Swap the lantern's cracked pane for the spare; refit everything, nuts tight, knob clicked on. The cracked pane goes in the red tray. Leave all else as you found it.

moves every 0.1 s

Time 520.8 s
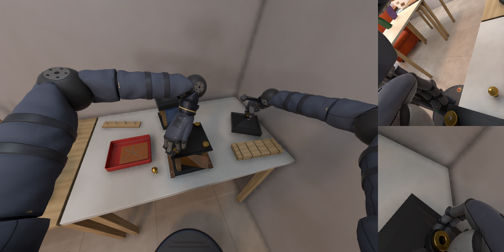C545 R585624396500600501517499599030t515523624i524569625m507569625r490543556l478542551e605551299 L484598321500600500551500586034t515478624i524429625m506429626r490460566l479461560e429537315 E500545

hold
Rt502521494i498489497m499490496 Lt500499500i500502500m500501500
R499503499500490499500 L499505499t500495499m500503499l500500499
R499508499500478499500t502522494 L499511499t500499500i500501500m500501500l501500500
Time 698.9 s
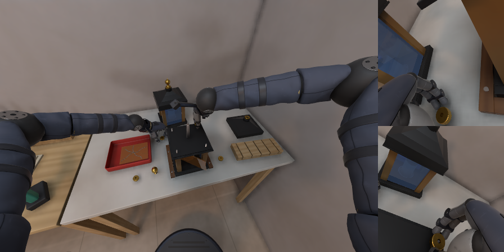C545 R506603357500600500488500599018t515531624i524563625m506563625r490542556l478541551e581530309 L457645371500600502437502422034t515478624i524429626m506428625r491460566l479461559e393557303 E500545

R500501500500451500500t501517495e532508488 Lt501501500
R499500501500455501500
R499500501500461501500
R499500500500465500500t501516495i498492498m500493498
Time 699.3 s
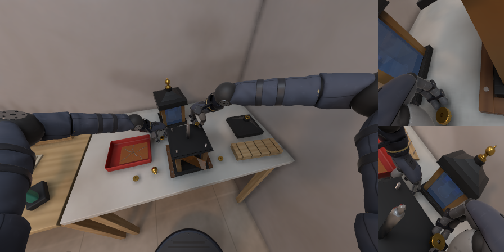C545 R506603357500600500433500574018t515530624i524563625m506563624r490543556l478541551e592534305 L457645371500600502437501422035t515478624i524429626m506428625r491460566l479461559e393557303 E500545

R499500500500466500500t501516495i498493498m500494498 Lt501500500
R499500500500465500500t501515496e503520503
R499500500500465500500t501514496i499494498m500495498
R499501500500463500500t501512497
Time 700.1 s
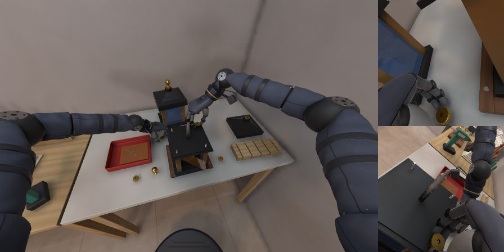C545 R506603358499600500407500464018t516530624i523563625m506563625r490543556l478541551e584553311 L457645371500600502437502422034t515478624i524429626m506428625r490460566l479461559e393557303 E500545

R499501500500446499500t499508498i500496499m500498499
R499501500500446499500t499507498i500497499r499500500
R499501500500446499500e435500509
R499501500500449498500t499509498i499496499 Lt501500500
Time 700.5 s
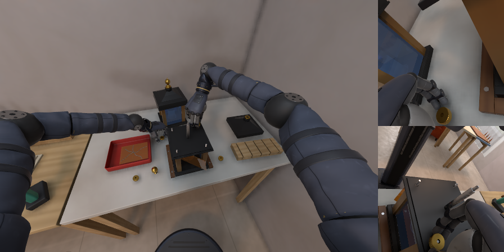C545 R506603358498600500459499409019t516529624i524564625m506563625r490543556l478541551e560554317 L457645371500600502437501422034t515478625i524429626m506428625r490460566l479461559e393557302 E500545

R499501499500459498500t499511497i499495498m500497499
R499501499500468498500t499514496i499493498m500495498
R500501499501472498500m500496499e468479497
R500500500501476498500t500517495i499493498m500496499e471477495
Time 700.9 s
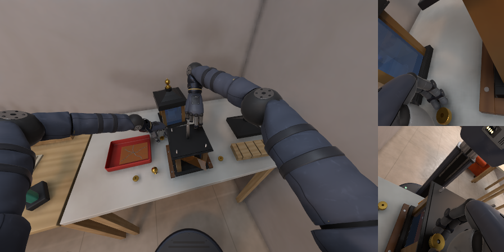C545 R506603357499600500504500400018t516529624i524563625m507562625r490543556l478541551e542550317 L457645371500600502437501422035t515478625i524429626m506428625r490460566l479461559e393557302 E500545

R500500500501486499500t499516495
Rt500515496
Rt499514496i499494498
Rt499513497m500497499
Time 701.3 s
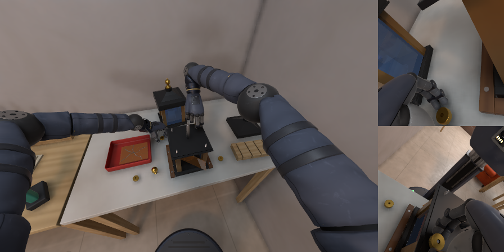C545 R506603357498600500512500401018t516529624i524563625m507562625r490543556l478541551e539547316 L457645371500600502437501422034t515478625i524429626m506428625r490460566l479461559e393557303 E500545

R500500500500500498500t499512497i499495499 Lt500499500
R500498500
R500497500t498511497m500498499e496494498
R500497500t498509498i499496499e497495499 Lt500500499
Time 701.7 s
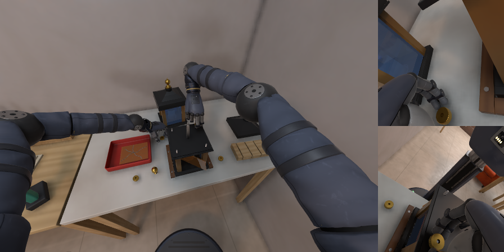C545 R506603357499600500512500401019t515530624i524563625m507563625r490543556l478541551e538546316 L457645371500600502437501422034t515478625i524429626m506428625r490460566l479461559e393556302 E500545

Rt498507498i499497499m500499499
Rt500506498r500500501
Rt500506499i499498499m500499500l501500501
R500496500t500508498i499496499m500497499r500500502
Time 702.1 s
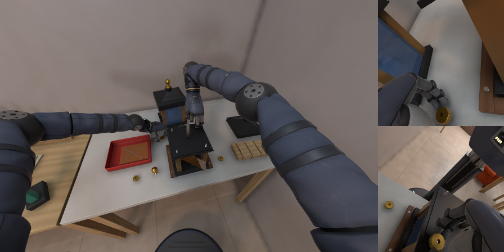C545 R506602357500600500512500401020t515529624i524564625m507564625r490543557l478541552e537546315 L457645371500600502437501422034t515478624i524429626m506428625r490460566l479461559e393557302 E500545

R500488500t501512497i499494499m499495499r500500501e497488497 Lt500499501i500499500
R501480500500502500500t501514496i499493498m499494498r500500499e497480495
R504480499500507500500t501512497m500495498l500500499e506482498
R507486499500515500500t501509497i499495498m500496498e521489501
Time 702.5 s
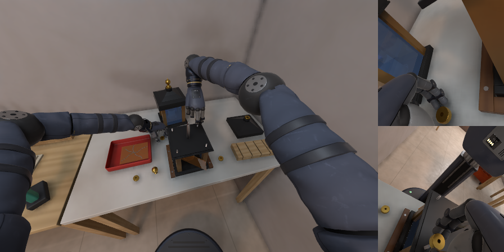C545 R507595357500600500505500400018t515530624i524563625m506564625r490542557l478541552e538540315 L457645371500600502437502422033t515477624i524428626m506428625r490460566l479461559e393557303 E500545

R513494500500526500500t501508498i499496499m500497499r500501499e540494504
R518500500500534500500e555498504
R519502499500537500500t501511497i499494498m500495498e562503501
R518502498500538501500t501512497i499493498e563506497
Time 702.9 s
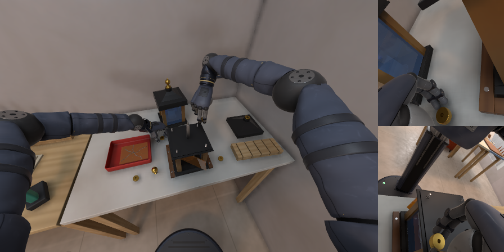C545 R513595357501600500464501407019t515530624i524564625m506564625r490543556l478541551e558539316 L457645371500600502437501422034t515478625i524428626m506428625r490460566l479461559e393557302 E500545

R517501498500538501500e561507492
R518501499500538501500t502513496e558507488
R518501499500538501500
R518501498499538500500
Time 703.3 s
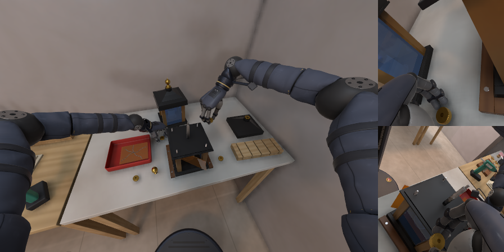C545 R521595356500600501416500446018t515531624i524564625m506564625r490543556l478541551e583541311 L457645371500600502437501422034t515478625i524428626m506428625r491460566l479461559e393557303 E500545

R517500498499537500500
R517501498500537501500e541491475
R517505499500537501500e537489473
R517509499500536500500e531491475 Lt500500499
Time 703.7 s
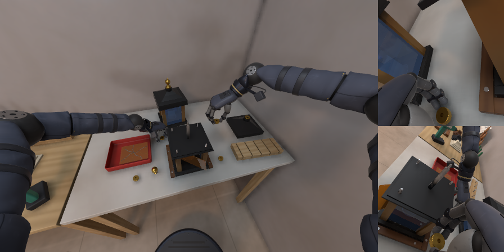C545 R528596355500600500400500491018t515531624i524564625m506564625r490543556l478541551e600537300 L457645371500600502437502422034t515478625i524428626m506428625r491460566l479461559e393557303 E500545

R516516499500535500500e525491477
R515522499500534500500e520489479
R515531498500532500500e514493485
R514537499500530500500e511501490
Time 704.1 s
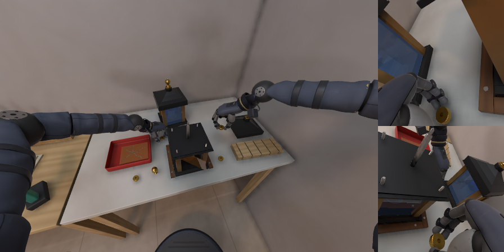C545 R535606355500600500408500540018t515531624i524564625m506564625r490543556l478541551e609534292 L457645371500600502437502422034t515478624i524428626m506428625r491460566l479461559e393557303 E500545

R513542499500528500500e506506496
R512544500500525500500e499503502 Lt500500501
R510543499500523500500e497506505
R508541498500522500500e502521504
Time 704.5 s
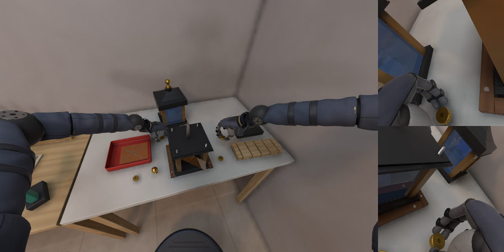C545 R540626354500600499432500574018t515531624i524564625m506564625r490543556l478541551e609536292 L457645371500600502437502422034t515478624i524428626m506428625r490460566l479461559e393557303 E500545

R508539499500521500500e509538500
R510535501501520500500e510544497
R510529501501517500500
R505517501501510500500t501512497i498492498m500494498
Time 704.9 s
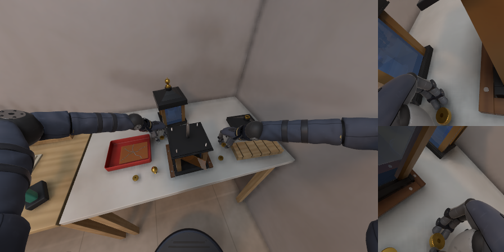C545 R543639354500600500454500589018t515531624i524564625m506564625r490543556l478541551e612551292 L457644371500600502437501422035t515478625i524428626m506428625r490460566l479461559e392556302 E500545

R501505501
Lt501500500
hold
Rt501510497i499494498m500496499
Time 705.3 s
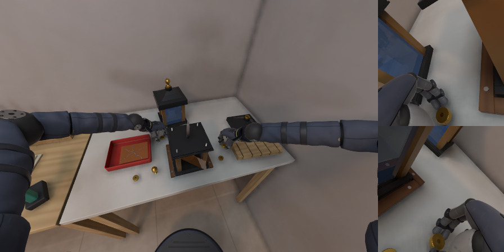C545 R544640354500600500455500589018t515530624i524563625m506563625r490543556l478541551e613553292 L457644371500600502437502422034t515478624i524428626m506428625r490460566l479461559e393556302 E500545

Rt501509498m500497499
Rt501508498i499495498
R500500501t501507499m500497499
Rt501507498
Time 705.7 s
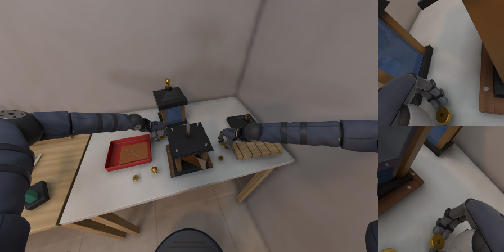C545 R544640354500600500455500589019t515529624i524563625m506563625r490543556l478541551e613553292 L457644371500600502437502422034t515478624i524428626m506428625r490460566l479461559e393556302 E500545

Rt501509498
hold
Rt501510498
R500503500500500499500t501510497m500496498
R500507499501500498500
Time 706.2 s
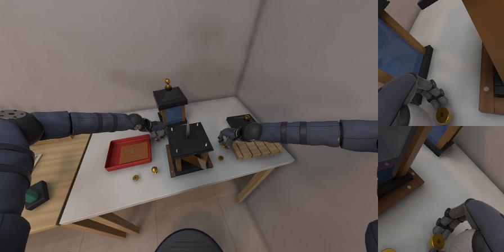C545 R544640354500600500455500589019t515530624i524563625m506563625r490543556l478541551e613553292 L457644371500600502437502422034t515478624i524428626m506428625r490460566l479461559e393556302 E500545

R500509499501500498500t501509498m500497499
R499510499501500498500t501510498i499494499
R499508501501500498500t500505499i499497499m500498499
Rt500500499i500500499m500500499
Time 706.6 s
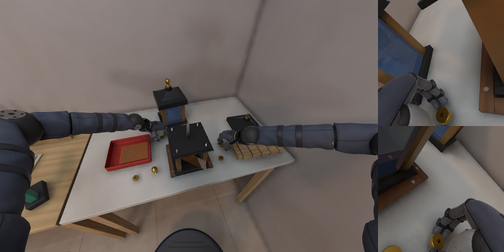C545 R544644354503600502455500589019t515530624i524564625m506564625r490543556l478541551e612556293 L457644371500600502437502422034t515478624i524428626m506428625r490460566l479461559e393556302 E500545

Rt500498500i500502500m500501500
R500500500t500497500i500503500m500503500
Rt500496500i500504500m500504500
Rt500495500i500505500m500506500r500498502l500499502
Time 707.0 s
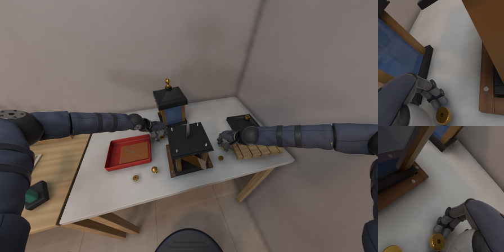C545 R544644354504600502455500589025t515526624i524567625m506566625r490543556l478541551e612556293 L457644371500600502437502422034t515478624i524428626m506428625r491460566l479461559e393556302 E500545

Rr500498504l500499503
Rr500497504l501497504
Ri500501500r500499506l501499505
hold
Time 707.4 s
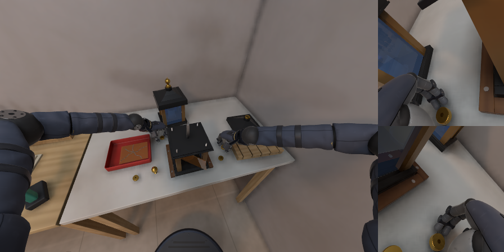C545 R544644354504600502455500589033t515523624i524570625m506571625r490540561l479539556e612556293 L457644371500600502437502422034t515478624i524428626m506428625r491460566l479461559e393556302 E500545

Rr500500504l500500503
hold
Rr500500502l500500502
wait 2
R500491500
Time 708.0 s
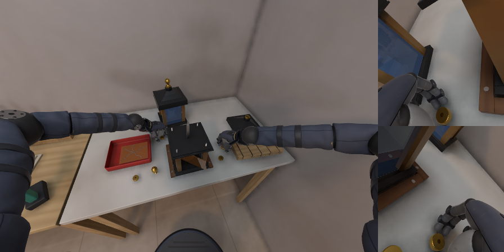C545 R544644354504600502455500589033t515523624i524571625m506571625r490540566l478539560e612556293 L457644371500600502437502422034t515478624i524428626m506428625r490460566l479461559e393556302 E500545

R500477500t500501500
R498465499t500502500
R495460498500501500500t501516496i499493499m500493498r500500498l501500499e502475496
R492455498t500503500i500497500m500497500r500499500l501500500
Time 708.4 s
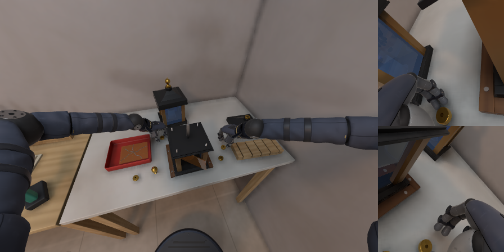C545 R543631354503600502455499589028t515527624i524569625m506570625r490540566l479539560e613549291 L457644371500600502437501422034t515478624i524428626m506428625r490460566l479461559e393556302 E500545

R488451497499501500500t501514497i499494499m500494499r500500499l500500499
R487449496499502500500t503527489i499486496m499487495r500500498l500500498
R486448496t500504499i500497500m500497500r500501500l500500499e497473497
R486448496500501500500t499485504i501505502m500505502r500500501l500500501e495472497
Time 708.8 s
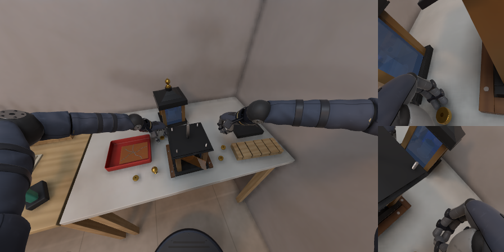C545 R538610352503600502457500590000t517548618i523559623m506558621r490540564l479539558e613538289 L457645371500600502437501422034t515478624i524428626m506428625r490460566l479461559e393556303 E500545

R486448496500502500500r500500502e493474498
R485450495499502500500t499487503e493476498
R483452495499502500500e490476500
R479458495499502501500e487477502
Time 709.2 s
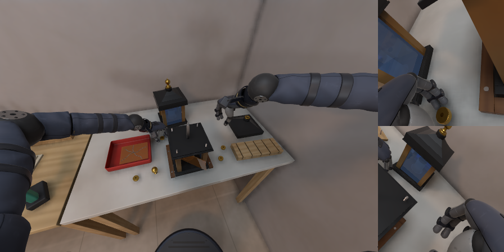C545 R531589350503600502460500592025t515527624i524567626m506567625r490540566l478539559e610528288 L457645371500600502437502422034t515478624i524428626m506428625r491460566l479461559e393557303 E500545

R474465493500503501500
R466476490500504500500
R457487487499505500500 Lt500501500
R451496486499506501500e461482520
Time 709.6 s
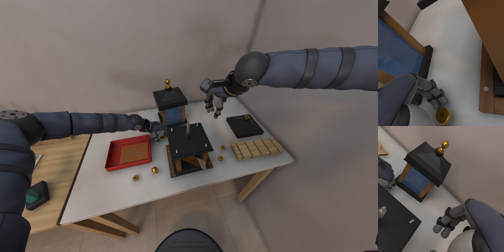C545 R517578346502600501465500594026t515526624i524567626m506567625r490540566l478539559e600519293 L457645371500600502437501422034t515478624i524428626m506428625r490460566l479461559e393557303 E500545

R449500485499507501500e456483520
R454501486500506501500e458486517
R462501489500505501500e464490512
R476501493e477494507
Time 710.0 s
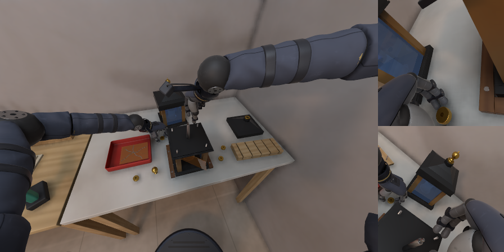C545 R500578340501600500473500596026t515526624i524567626m506567625r490540566l478539559e583513300 L457645371500600502437502422034t515478624i524428626m506428625r490460566l479461559e393557303 E500545

hold
R499500500 Lt499501500
hold
hold
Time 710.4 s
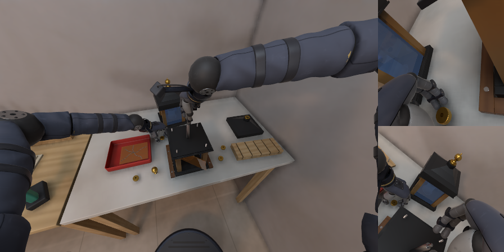C545 R495578339501600500474500597026t515526624i524567626m506567625r490540566l478539559e580512301 L457645371500600502437502422035t515478624i524428626m506428625r490460566l479461559e393557303 E500545

R500506500500500501500
R501515500
R502521501
R501521501
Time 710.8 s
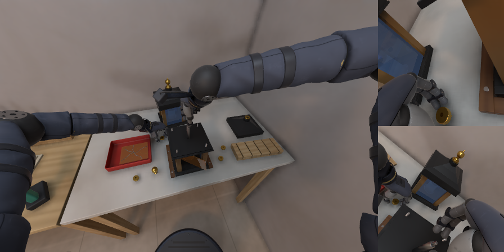C545 R496583339500600500474500597026t515526624i524567626m506567625r490540566l478539559e580515302 L457645371500600502437502422034t515478624i524428626m506428625r490460566l479461559e393557303 E500545

R500520500
R500520500
R500515500 Lt500500501
R500507500e498500501
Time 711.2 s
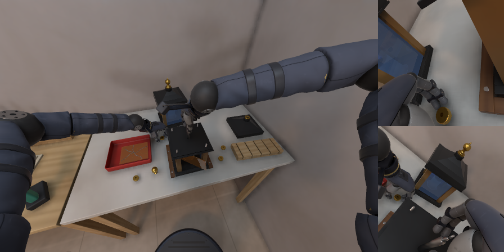C545 R496591339500600500474500597026t515526624i524567626m506567625r490540566l478539559e580519305 L457645371500600502437502422035t515478624i524428626m506428625r490460566l479461559e393557303 E500545

hold
Rt500501500i500499500
Rt500505500i500494500m500496500
hold
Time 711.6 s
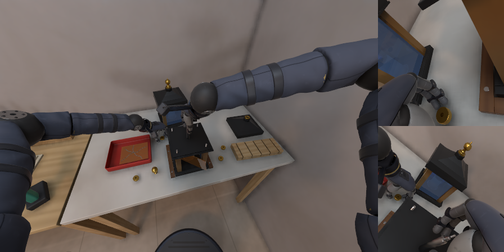C545 R496591339500600500474500597025t515527624i524566626m506567625r490540566l478539559e579518304 L457645371500600502437502422034t515477625i524428626m506428625r491460566l479461559e393557303 E500545

Rt500505500i500494500m500496500
Rt500504500i500494500m500496500 Lt499501500
Rt500504500i500494500m500496500
Rt500504500i500494499m500496500 Lt500501499
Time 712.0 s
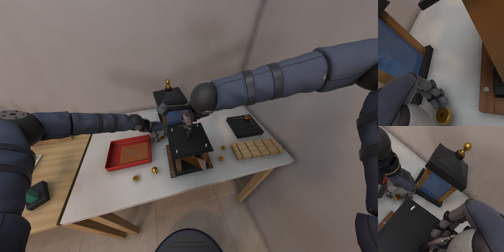C545 R496591339500600500474500597011t515533624i524557626m506561625r490540566l478539559e579518304 L457645371500600502437502422034t515478625i524428626m506428625r490460566l479461559e393557303 E500545

Rt500504500i500494499m500496500
Rt500499500i500499500m500496500
Rm500496500
Rm500496501
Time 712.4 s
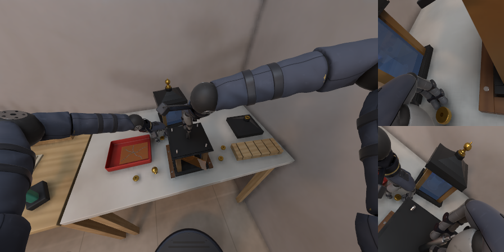C545 R496591339500600500474500597007t515533625i524555626m506556625r490540566l478539559e579518304 L457645371500600502437502422034t515478624i524428626m506428625r490460566l479461559e393557303 E500545

Rm500495500
Rt500502500i499498500m500500499
Rt500507498i499496498m500499498r500500499l500500499 Lt499500501
Rt500509498i499495498m500498498r500500497l501500497
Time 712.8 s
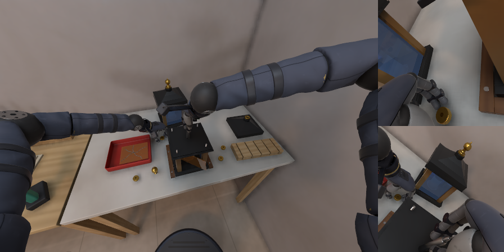C545 R496591339500600500474500597006t515534624i524554626m506555625r490540566l478539559e579518304 L457645371500600502437502422035t515478624i524428626m506428625r490460566l479461559e393557303 E500545

hold
Rm500496499r500500497l501501497
Rr500500497l501500498
Rl500500498
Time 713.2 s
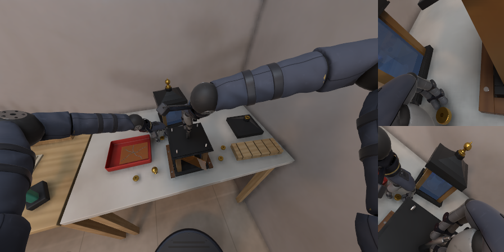C545 R496591339500600500474500597004t515535624i524554625m506554625r490540562l479540556e579518304 L457645371500600502437502422034t515478625i524428626m506428625r491460566l479461559e393557303 E500545

Rt501507498r500500497l500500498
R500496500
R500490500i499495499r500501498l500501498
R500484501r500501498
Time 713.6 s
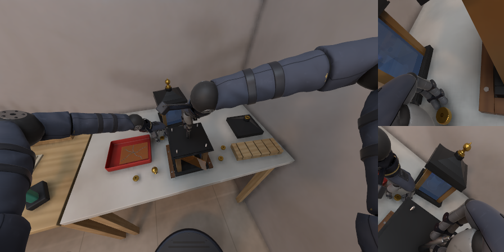C545 R496590339500600500474500597004t515535624i524554626m506554625r490540559l479540553e579518304 L457645371500600502437501422034t515478625i524428626m506428625r490460566l479461559e393557303 E500545

R500481500t501509497i498494498l500501498
R500478500t501510497m499496498r500501498
R500477500l500501499
R500482500r499501499l500501499 Lt500501499
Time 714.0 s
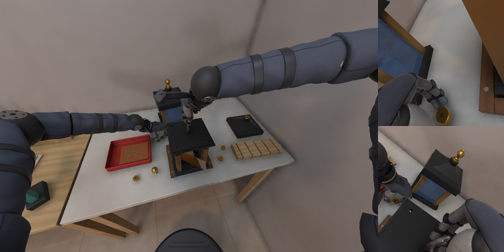C545 R496581339500600500474500597003t515535624i524554626m506554625r490542557l478541552e581515302 L457645371500600502437501422034t515478625i524428626m506428625r491460566l479461559e393557303 E500545

Rm500496498r499501499
hold
hold
R501499501
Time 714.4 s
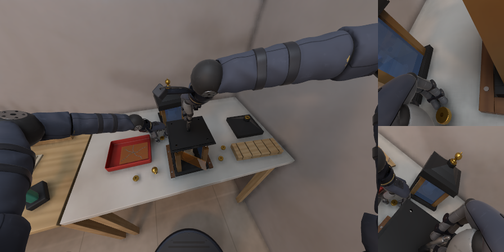C545 R496579339500600500474500597003t515535624i524554626m506554625r490542556l478542551e581514301 L457645371500600502437502422035t515478624i524428626m506428625r491460566l479461559e393557302 E500545

R508495509e506499497
R517492518e513501494 Lt500500501
R527493528e520507494
R535496536e523511495 Lt499500501
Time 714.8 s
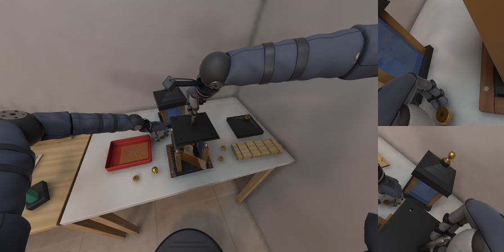C545 R501577345500600500474500597003t515535624i524554626m506554625r490542556l478542551e586515299 L457645371500600502437502422035t515478624i524428626m506428625r490460566l479461559e393557303 E500545

R538498540e523513495
R538499540e519513496
R538499539e516513497
R537500539e513513498
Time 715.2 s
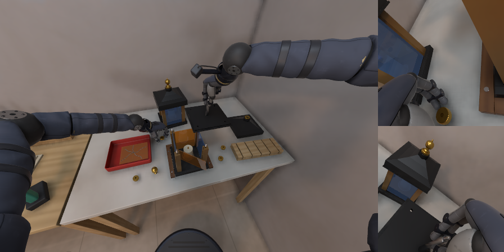C545 R519577363500600500474500597003t515535624i524554626m506554625r490542556l478542551e594521298 L457645371500600502437502422034t515478625i524428626m506428625r490460566l479461559e393557302 E500545

R535503537e510514500
R532508533e507514502
R527515528e505514503
R521524522e503516505
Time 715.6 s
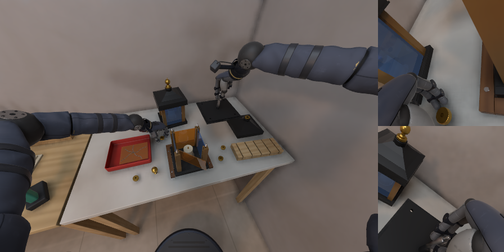C545 R532581377500600500474500597003t515535624i524554626m506553625r490542556l478542551e597527298 L457645371500600502437501422035t515478625i524428626m506428625r490460566l479461559e393556302 E500545

R514534516e502518506
R509542511e501519506
R506549506m500497499r500501500e501521506
R503551504e499522507
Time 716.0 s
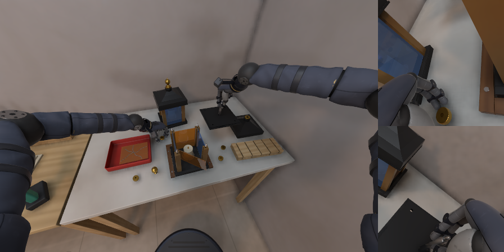C545 R537598383500600500474500597003t515535624i524554626m506554625r490542556l478542551e598535301 L457645371500600502437501422034t515478625i524428626m506428625r490460566l479461559e393556302 E500545

R502553503e498523507
R502552502e496525508
R501546501e496521506
R500537501
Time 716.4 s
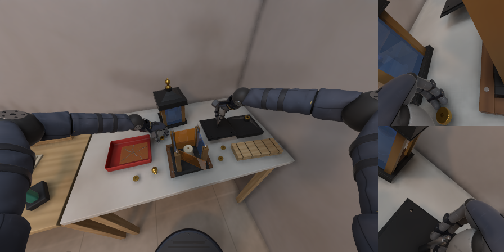C545 R538620384500600500474500597003t515535624i524554626m506554625r490543556l478542551e596545304 L457645371500600502437501422035t515478625i524428626m506428625r491460566l479461559e393556302 E500545

R500520501
R500506499 Lt500500499
hold
hold
